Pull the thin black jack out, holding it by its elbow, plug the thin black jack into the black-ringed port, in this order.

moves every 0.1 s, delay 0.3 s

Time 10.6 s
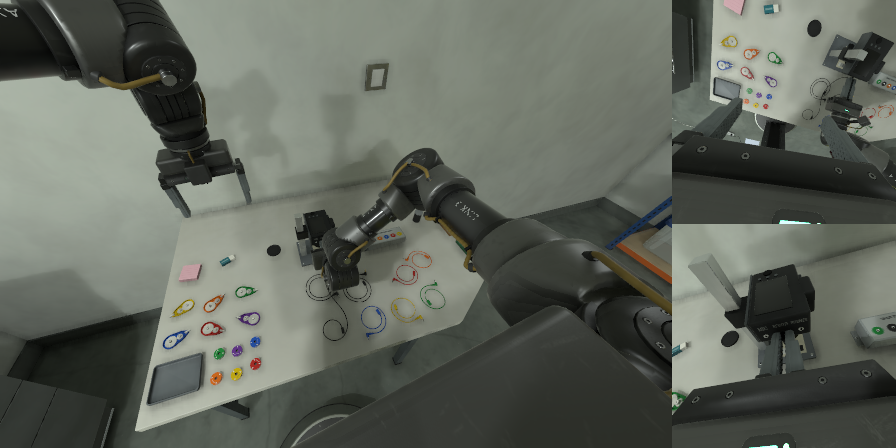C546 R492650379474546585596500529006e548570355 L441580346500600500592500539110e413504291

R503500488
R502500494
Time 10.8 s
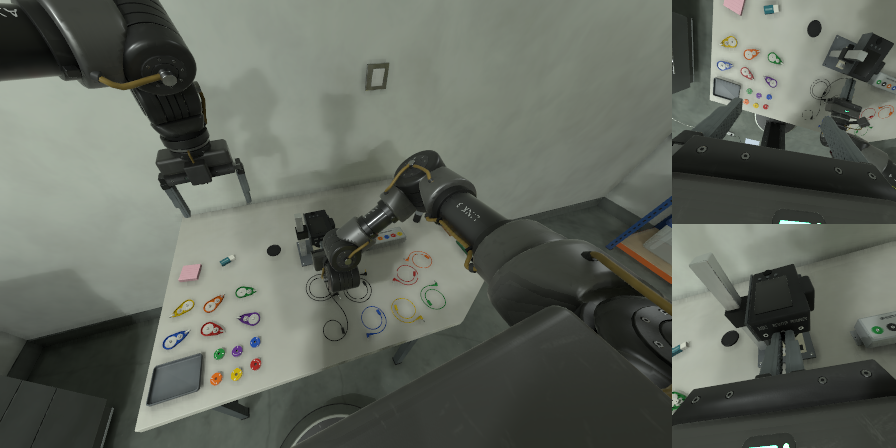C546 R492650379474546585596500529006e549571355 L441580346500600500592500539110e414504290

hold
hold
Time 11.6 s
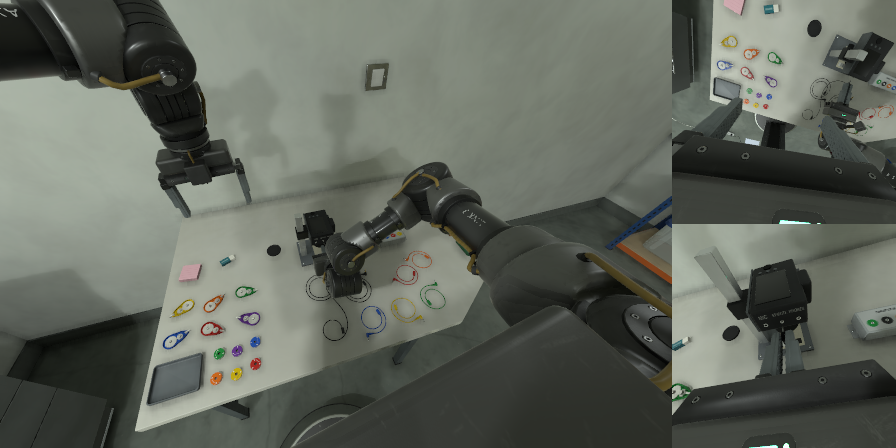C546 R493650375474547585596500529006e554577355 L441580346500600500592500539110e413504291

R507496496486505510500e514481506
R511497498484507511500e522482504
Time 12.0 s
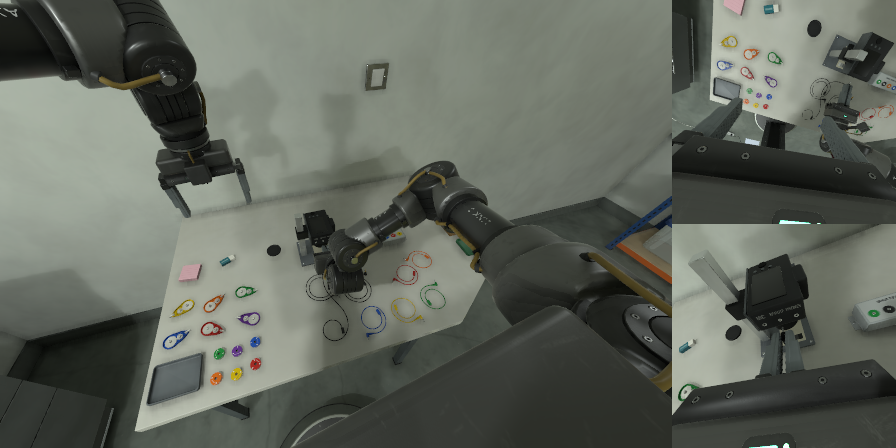C546 R494650374474552581596509525006e557575355 L441580346500600500592500539110e413504291

R516497505483510509500e531490500
R518497506484510508500e530490498
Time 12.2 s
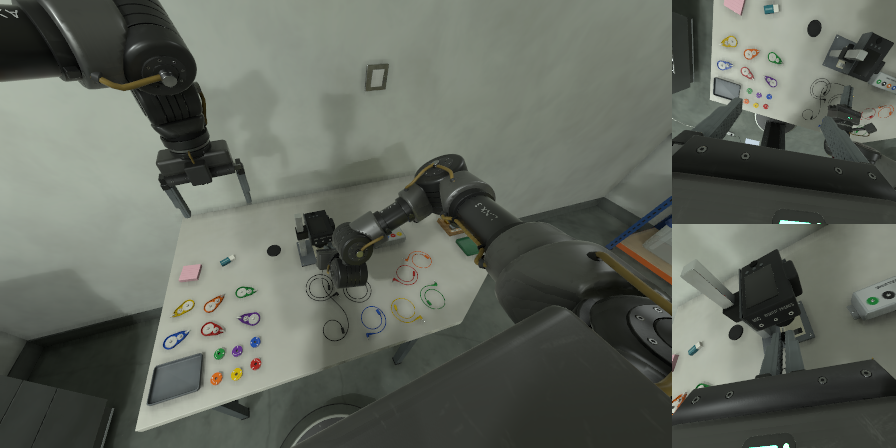C546 R496649374473559576596519519006e561572356 L441580346500600500592500539110e413504291

R519498507484511508500e530490498
R520498510484511508500e530489496
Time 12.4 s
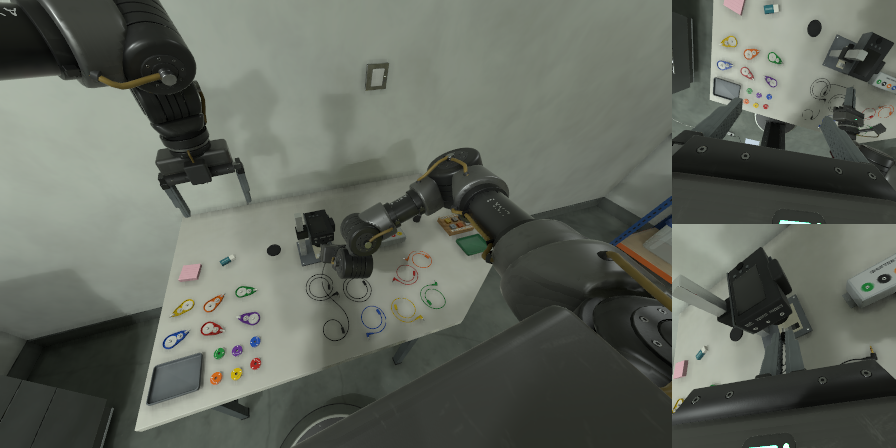C546 R499649374473566571596528510006e567569356 L441580346500600500592500539110e414504291

R520500511484511507500
R521500512484512507500
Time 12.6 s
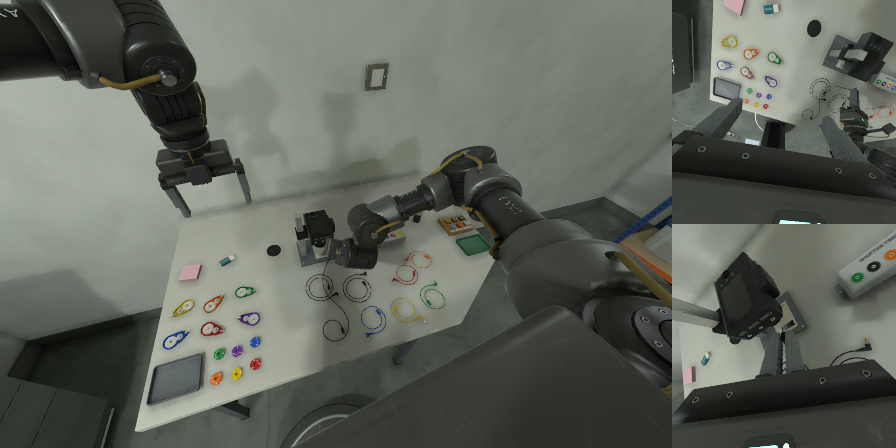C546 R502648375474572565594534500006e573567356 L441580346500600500592500539110e413504291

R521501513484512506500
R521501514485512506500
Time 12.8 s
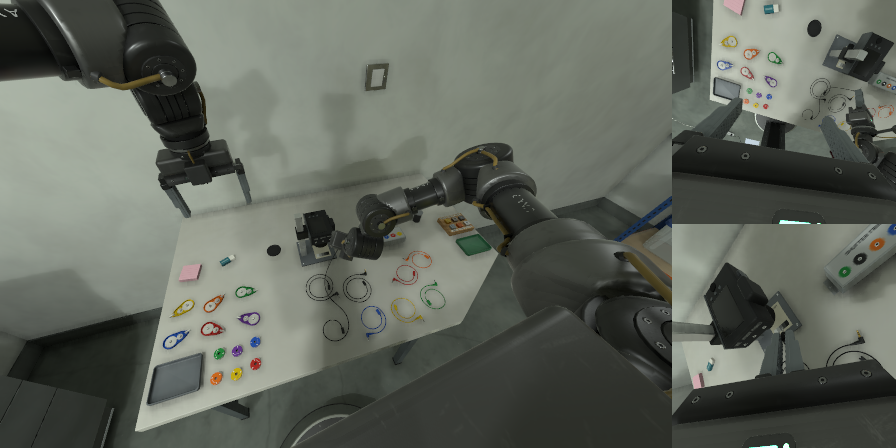C546 R506648377475577559592538489006e579565355 L441580346500600500592500539110e413504291

R521502514485512506500
R522503514484513506500
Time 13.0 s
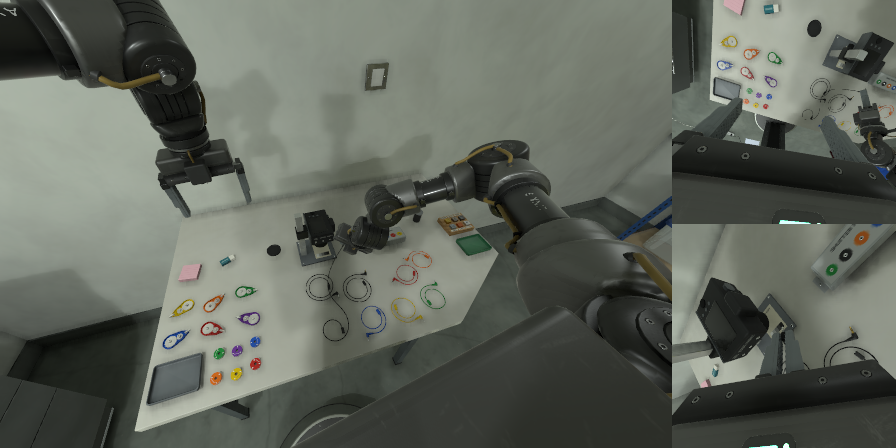C546 R510648379476582552588541477006e584563354 L441580346500600500592500539110e413504291

R522504515484513505500
R520505515484512505500
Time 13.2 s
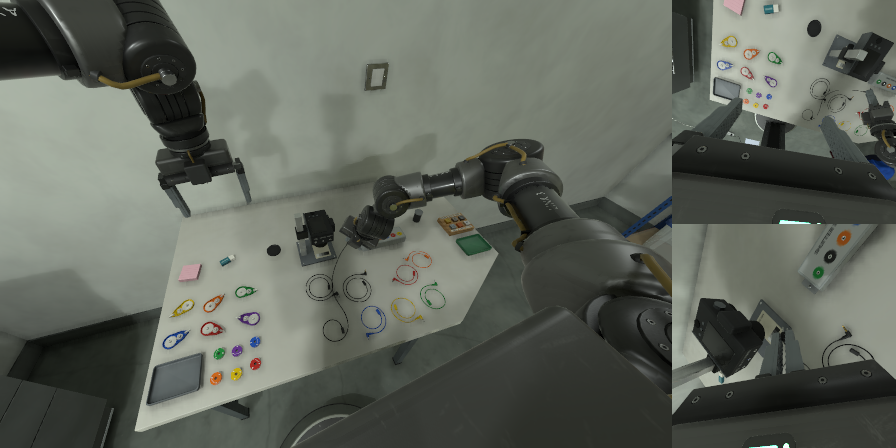C546 R514648382476586545584541466006e588562353 L441580346500600500592500539110e413504291

R520506515485512505500
R519507515484512506500
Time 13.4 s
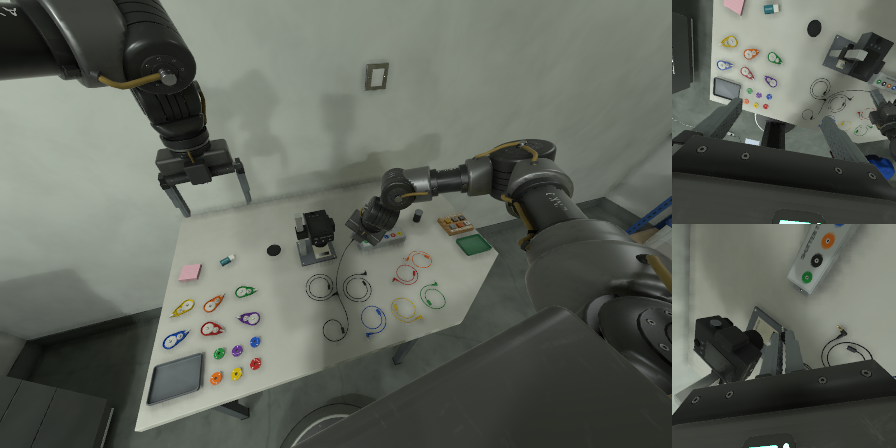C546 R519649385476590537579540454006e592562352 L441580346500600500592500539110e413504291

R518508515484513506500
R517509514485512505500
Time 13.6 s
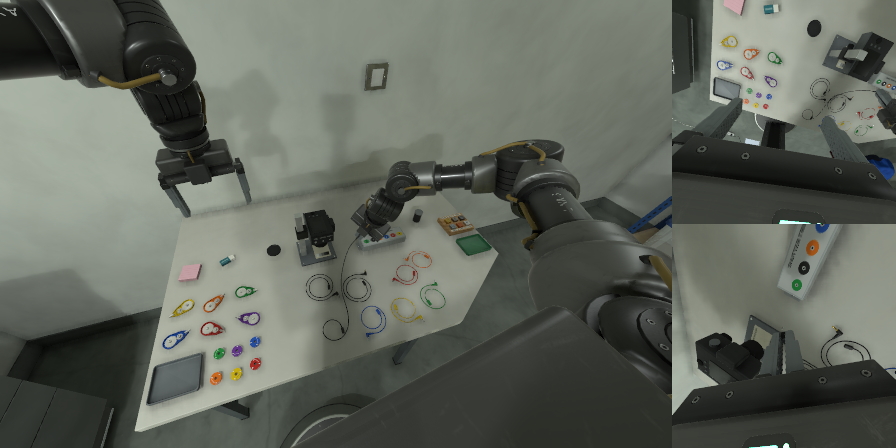C546 R523650388476592529573537443006e594561352 L441580346500600500592500539110e413504291

R516511513485512505500
R514512512485512506500
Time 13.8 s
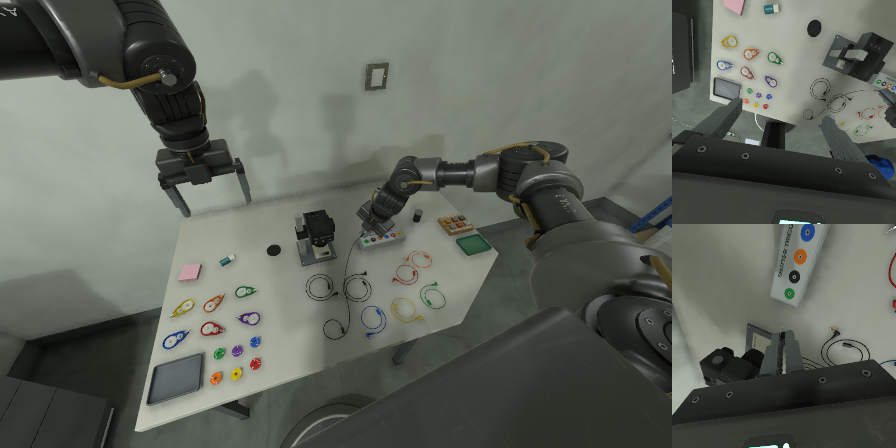C546 R527651391474594521567533433006e596562351 L441580346500600500592500539110e413504291

R513513512485513506500
R512514511485513506500
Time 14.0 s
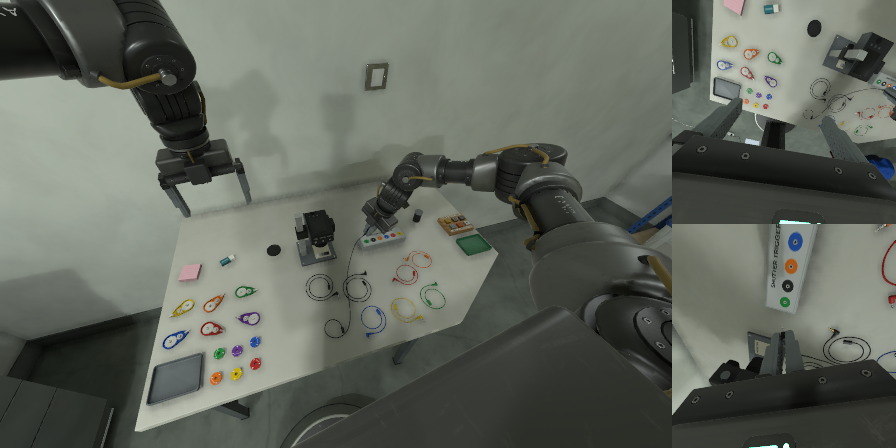C546 R531654395471595511558526423006e594564351 L441580346500600500592500539110e413504291

R509515509485512506500
R507514507487511506500
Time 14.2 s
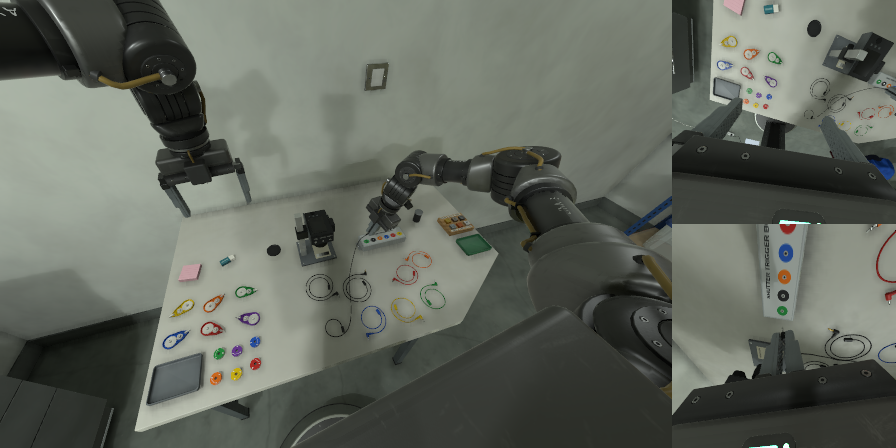C546 R534656397468595504550520416006e592566352 L441580346500600500592500539110e413504291

R504514505489509505500
R503511503491507504500
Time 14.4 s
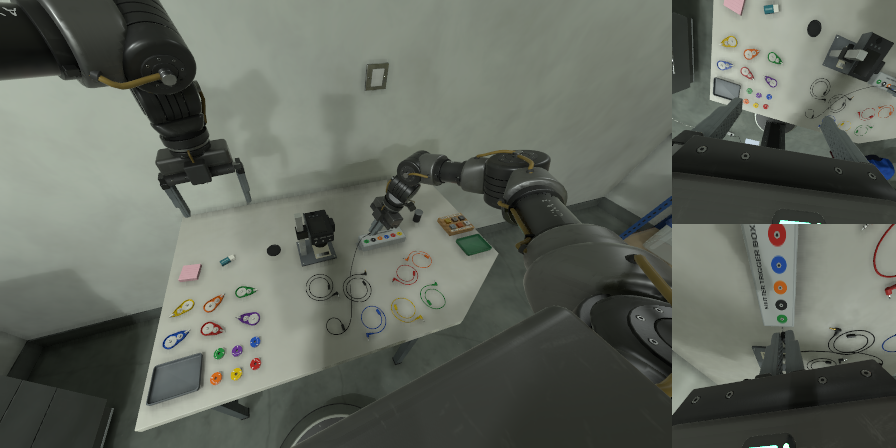C546 R536658399465594498543514411006e590567352 L441580346500600500592500539110e413504291

R501508501494505503500
R500504501497503502500
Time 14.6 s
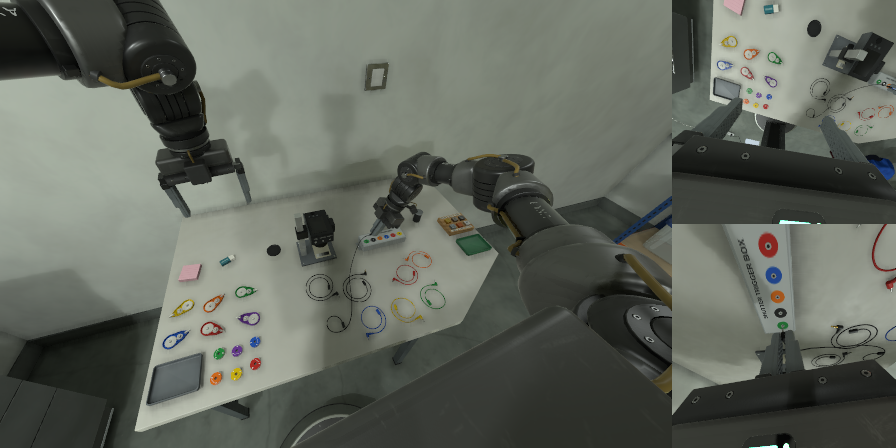C546 R537661400461592492536507407006e586570353 L441580346500600500592500539110e413504291

hold
R500500500
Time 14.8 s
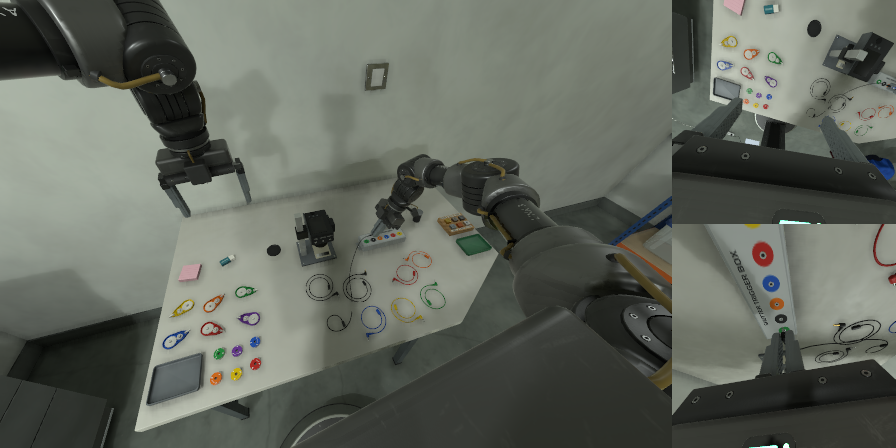C546 R538664401457590488531502405006e581573353 L441580346500600500592500539110e413504291

hold
hold
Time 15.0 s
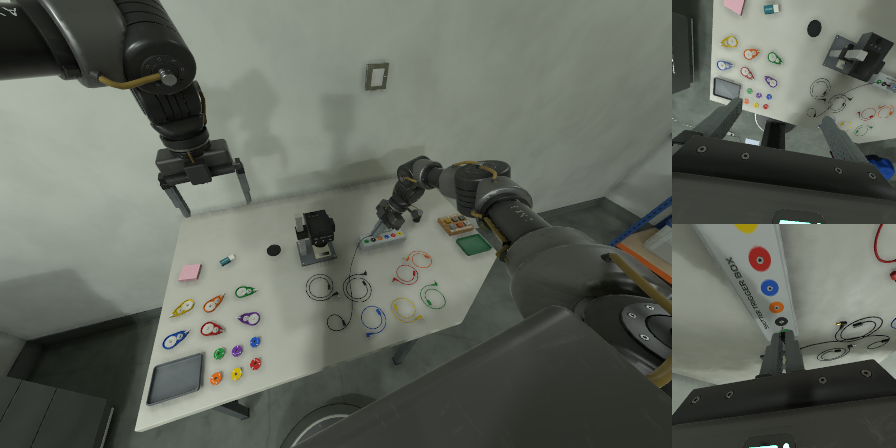C546 R538665401456589487528500404006e579574354 L441580346500600500592500539110e414504291

hold
hold
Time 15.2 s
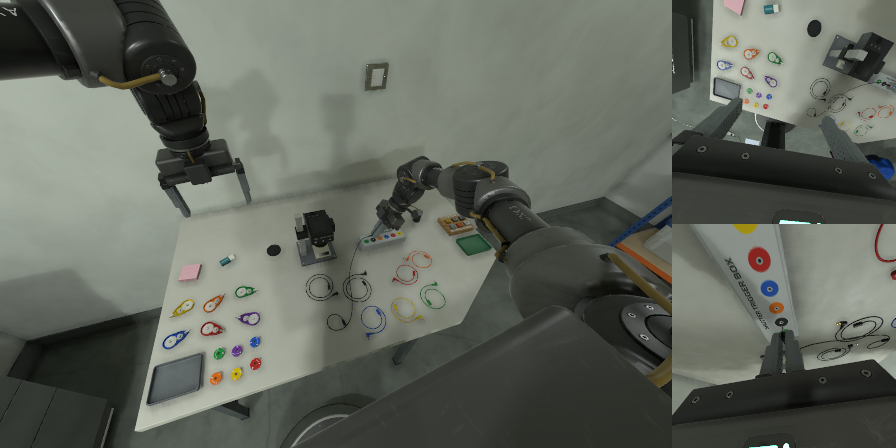C546 R538665401455589487528500404006e578574354 L441580346500600500592500539110e413504291

hold
hold
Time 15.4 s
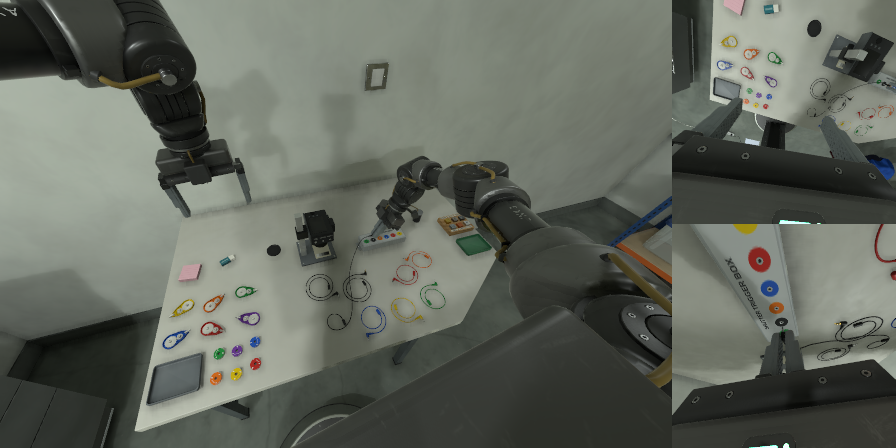C546 R538665401456589487528500404006e578574354 L441580346500600500592500539110e413504291

R500502500
R499504500
R499505500
R500505500
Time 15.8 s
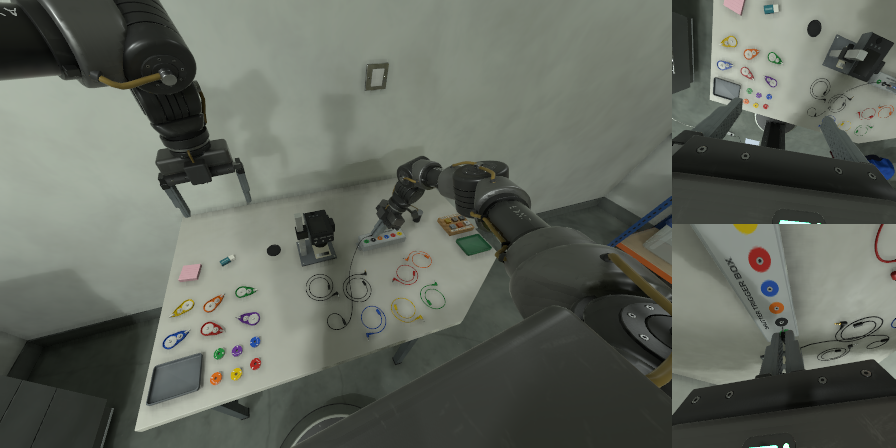C546 R538665401456589487528500404006e578574354 L441580346500600500592500539110e413504291

R501505500
R500506500
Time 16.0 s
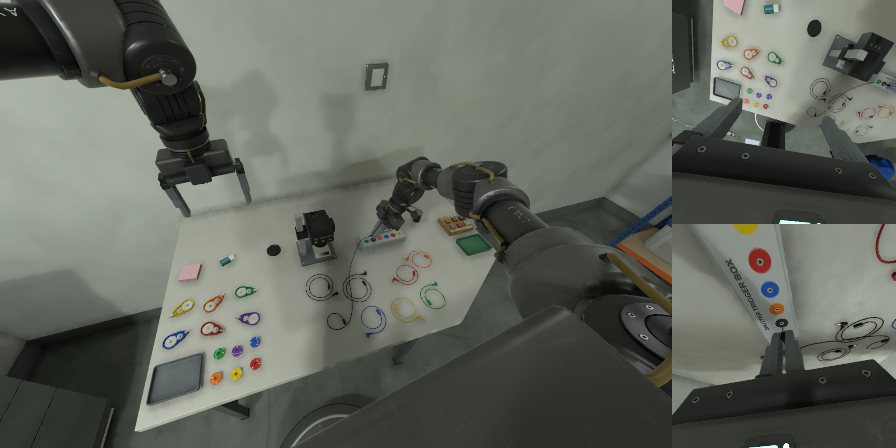C546 R538666401456589487528500404006e577575354 L441580346500600500592500539110e413504291

R500507500
R500509500
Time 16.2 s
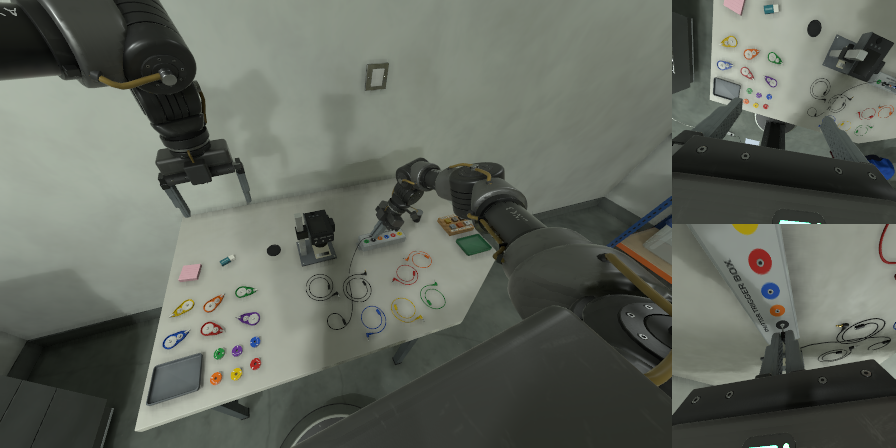C546 R538667401456589487528500404006e577575354 L441580346500600500592500539110e414504291

R500512500
R500513500
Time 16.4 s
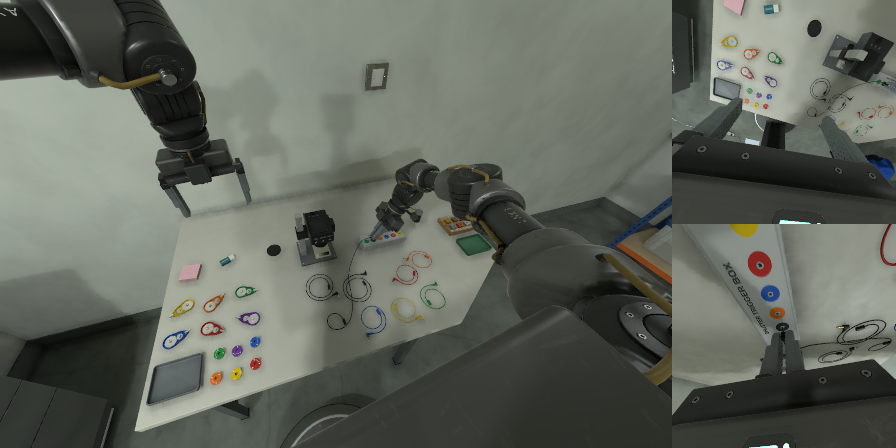C546 R538667401455588487528500404006e576576354 L441580346500600500592500539110e413504291

R500512500
hold
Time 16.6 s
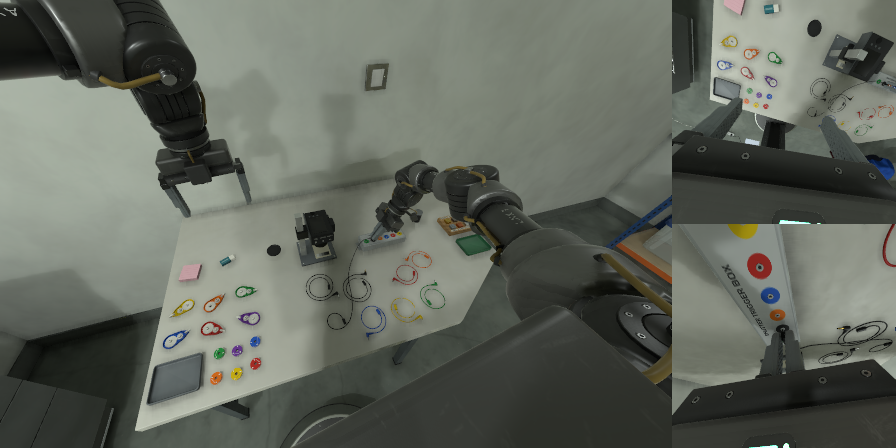C545 R538668402455588487528500404006e575577354 L441580346500600500592500539110e413504291

R500505500
R500502500
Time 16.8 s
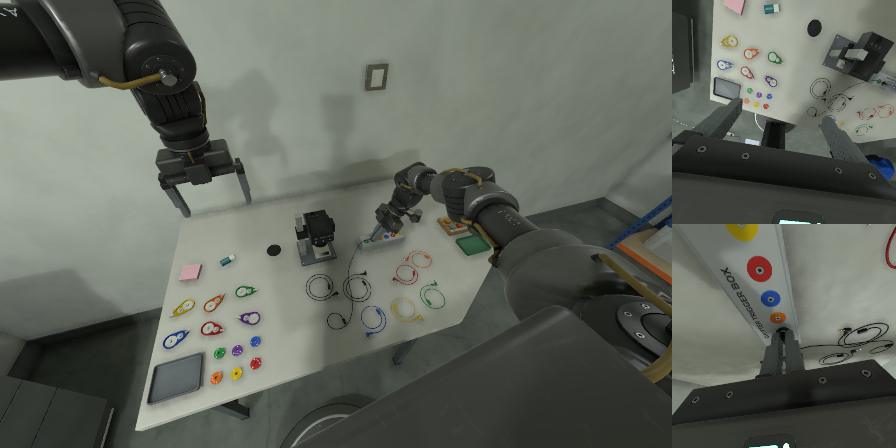C545 R538670402455588487528500404006e574578354 L441580346500600500592500539110e413504291

R500500500
R500499500
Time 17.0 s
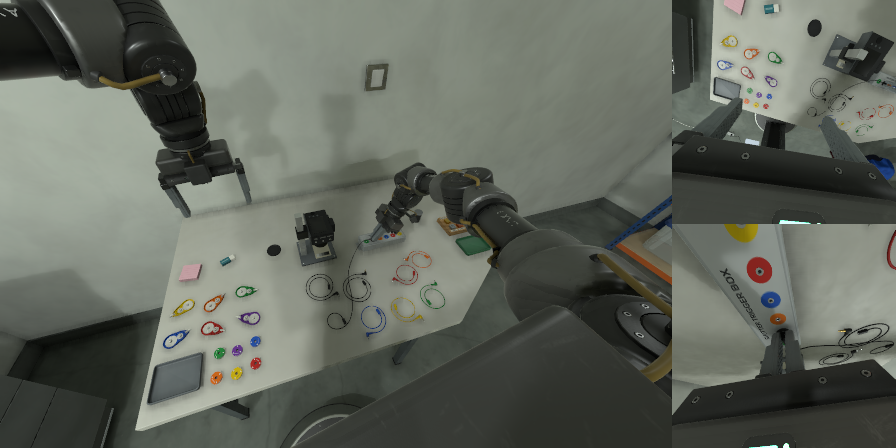C545 R538670402455588487528500404006e574578354 L441580347500600500592500539110e414504292

hold
hold
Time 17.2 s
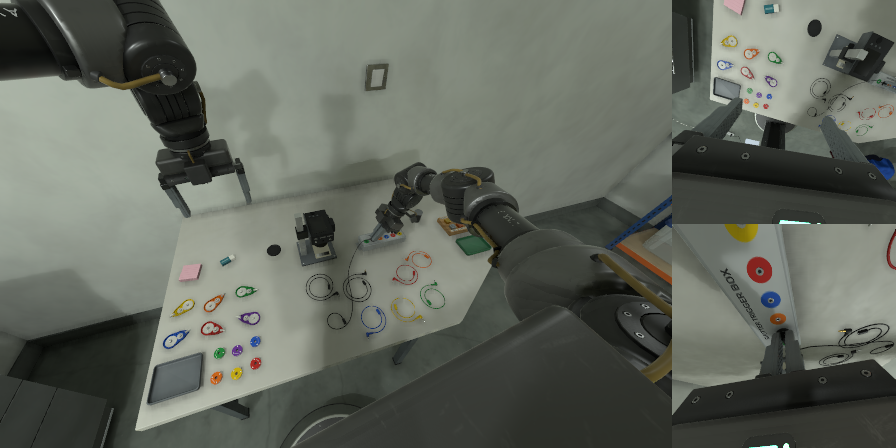C545 R538670402455588487528500404006e574578354 L441580346500600500592500539110e413504291

R500499500500500500512
hold
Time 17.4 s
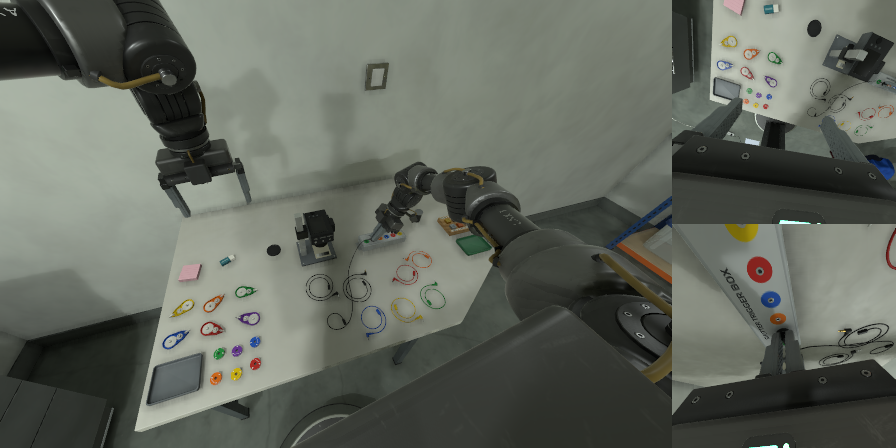C546 R538670401455589487528500404006e575577353 L441580346500600500592500539110e413504291

hold
hold
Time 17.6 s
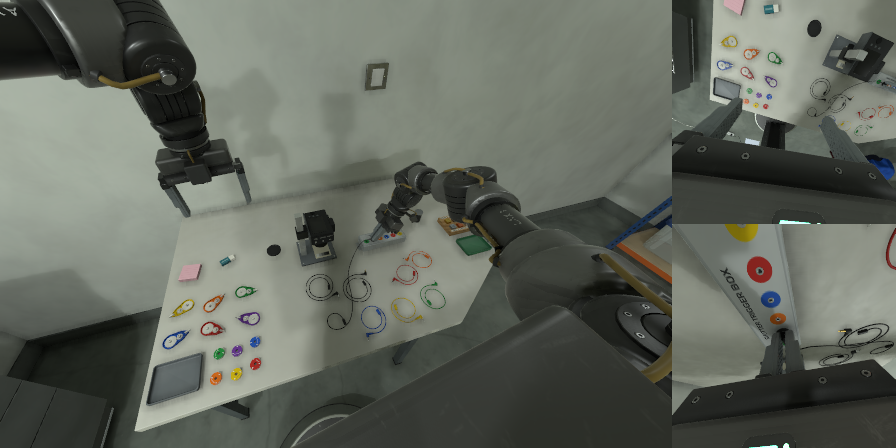C546 R538670401456589487528500404006e575577353 L441580346500600500592500539110e413504291

R500499500500500500540
R502493500500500500540
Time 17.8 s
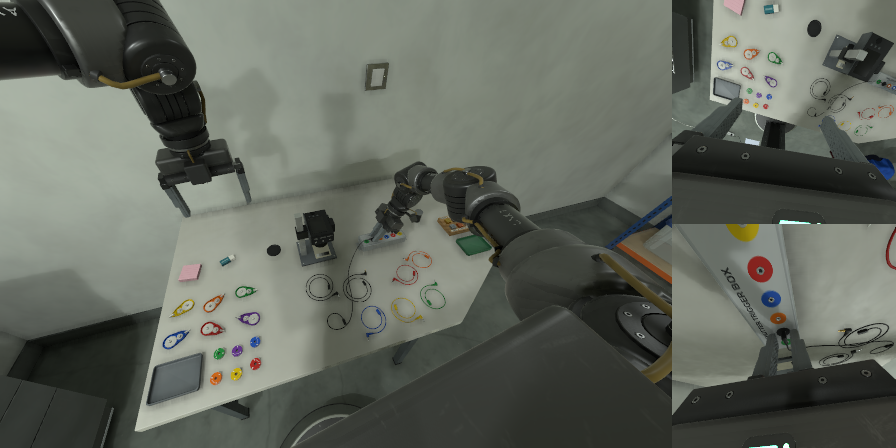C546 R538669401456589487528500404018e574577353 L441580346500600500592500539110e413504291

R504484501500500500538
R507472502
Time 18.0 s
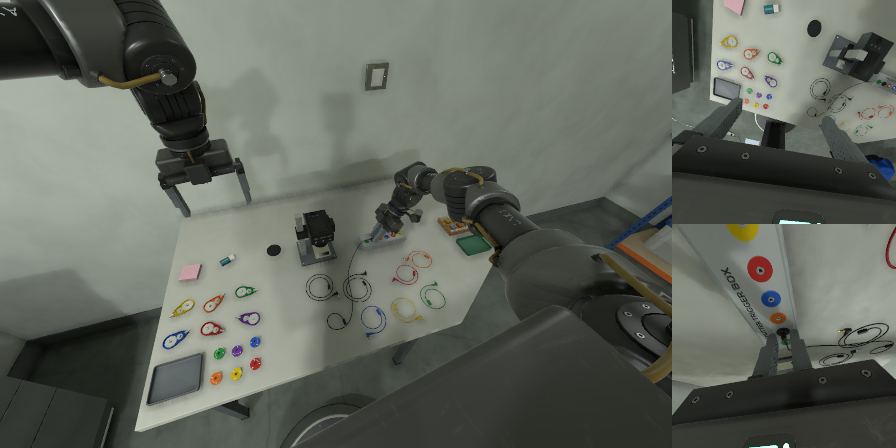C546 R538669401456589487528500404025e574577353 L441580346500600500592500539110e413504291

R508463502
R510458502
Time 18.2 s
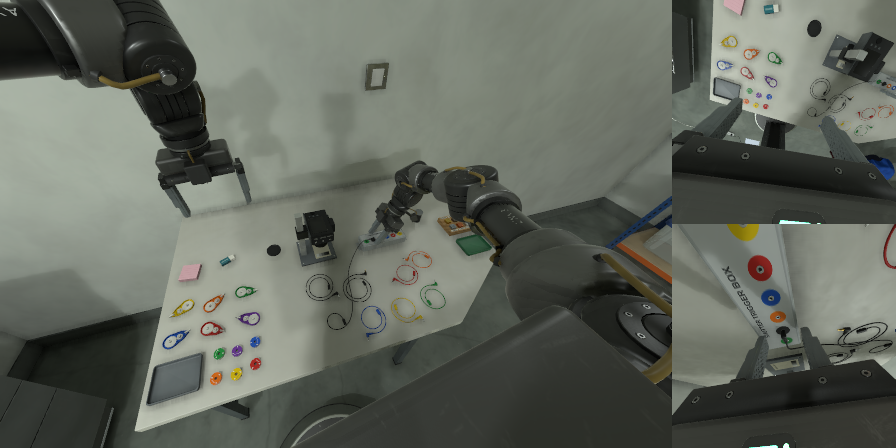C546 R538668401456589487528500404053e575577353 L441580346500600500592500539110e414504291

R510458502
R507466502
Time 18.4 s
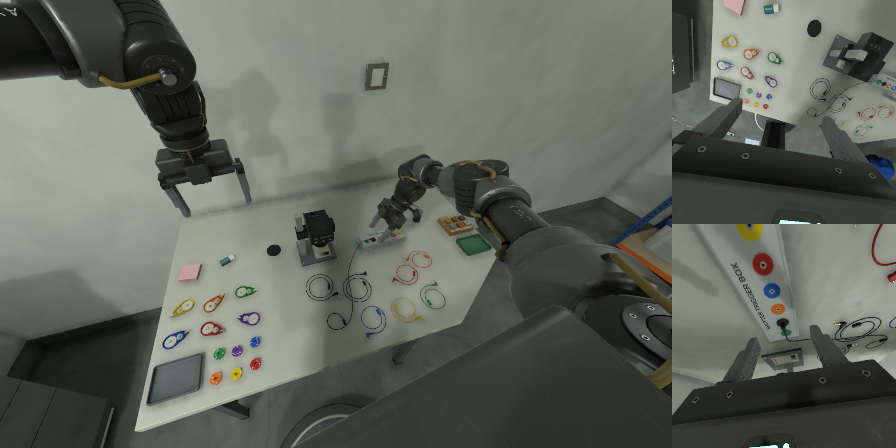C546 R540662402456589487528500404070e578573354 L441580346500600500592500539110e413504291

R504477501e507483501
R502488500
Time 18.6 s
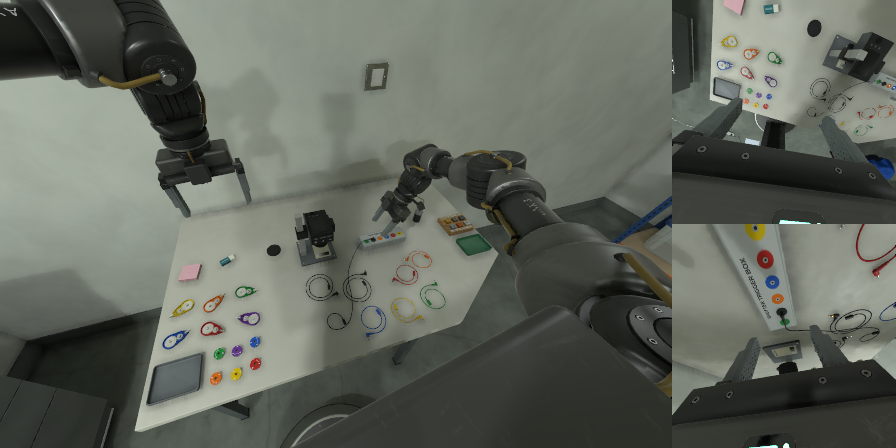C546 R542653402456589487528500404070e583568354 L441580346500600500592500539110e413504291

hold
hold
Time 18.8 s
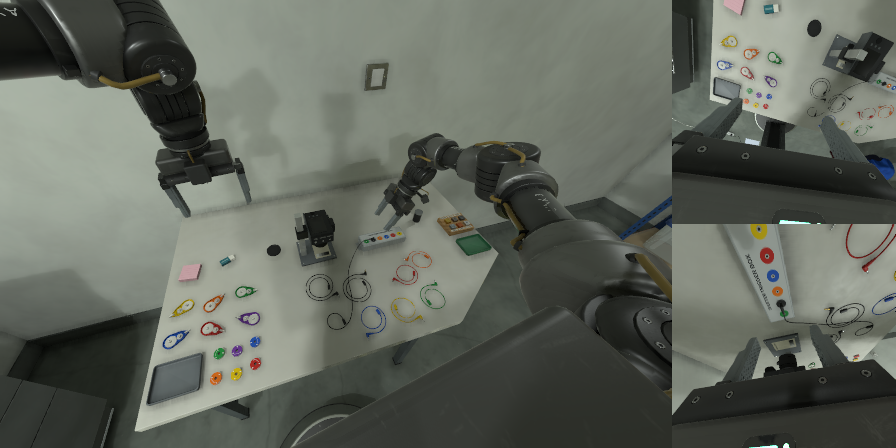C546 R543646403456589487528500404070e587562354 L441580346500600500592500539110e413504291

hold
R500500500
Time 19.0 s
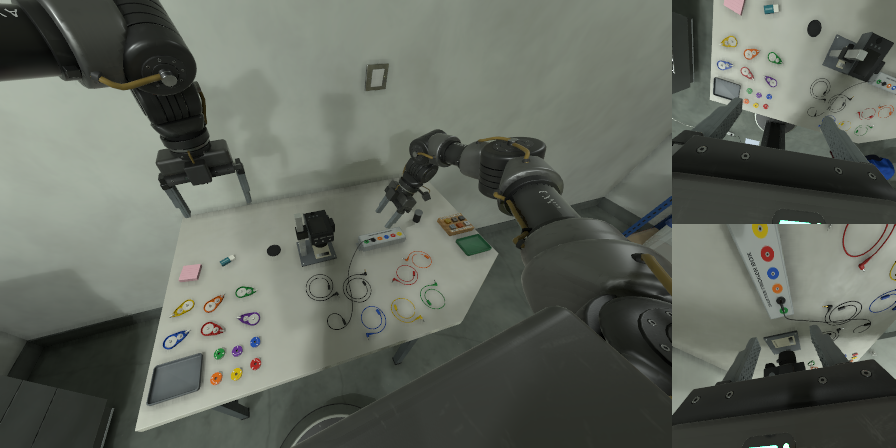C546 R543645403456589487528500404070e587561354 L441580346500600500592500539110e413504291

hold
R500500500
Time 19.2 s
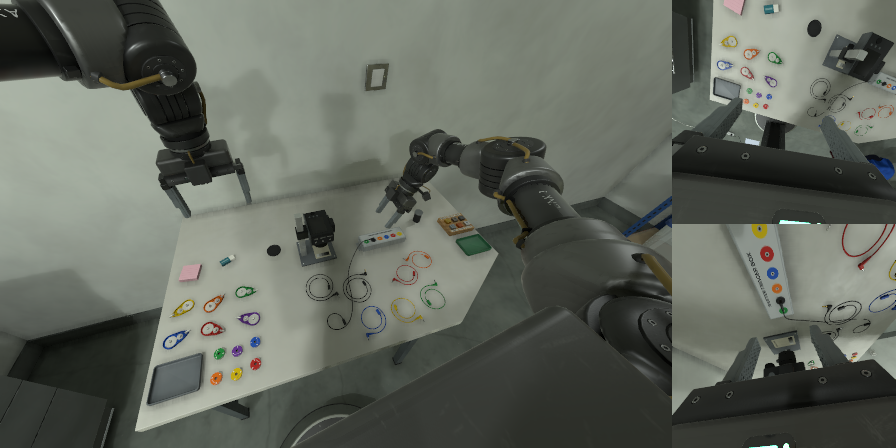C546 R543645403456589487528500404070e587561354 L441580346500600500592500539110e413504291

hold
hold
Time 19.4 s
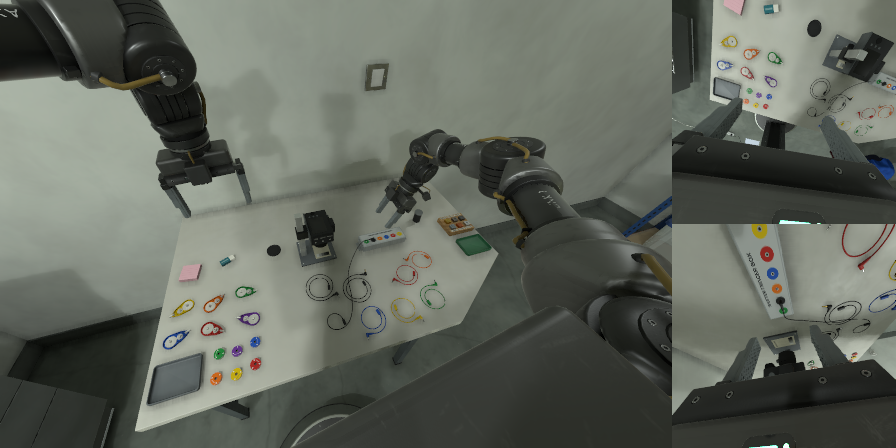C546 R543645403456589487528500404070e587561354 L441580346500600500592500539110e413504291

hold
hold
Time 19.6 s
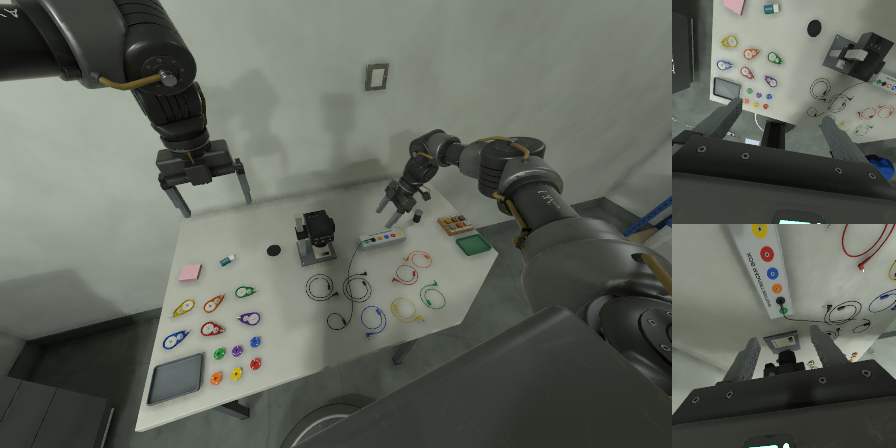C546 R543645403456589487528500404070e587561354 L441580346500600500592500539110e413504291

hold
hold
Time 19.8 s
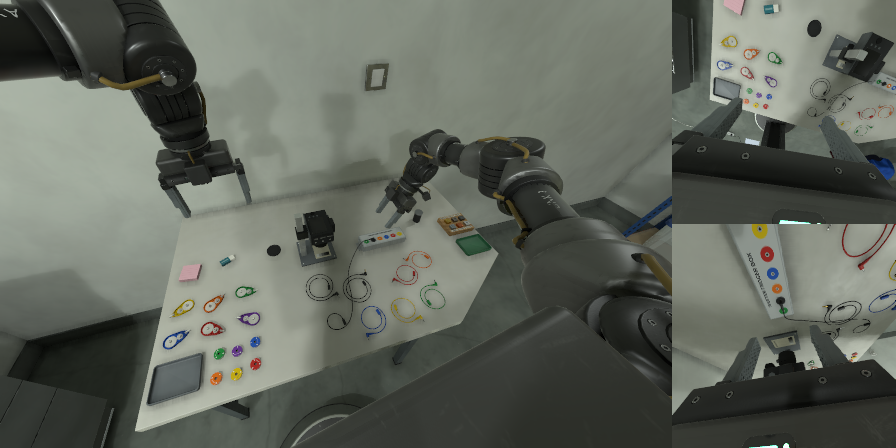C546 R543645403456589487528500404070e587561354 L441580346500600500592500539110e413504291

done
